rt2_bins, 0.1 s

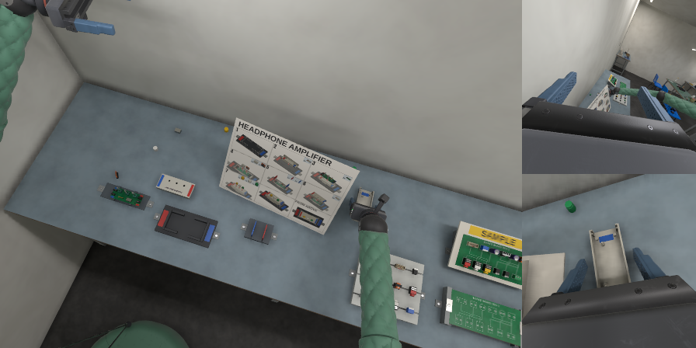R 874 -728 19, 65 -2 -76, -4 -100 0, 82. L 894 23 661, 15 -99 -7, -98 -16 14, 110. Camera 374 -404 1230, 39 5 -92, 26 -96 5

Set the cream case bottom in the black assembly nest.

0 128 128 128 127 128 128 64 128 128 128 128 128 128 0
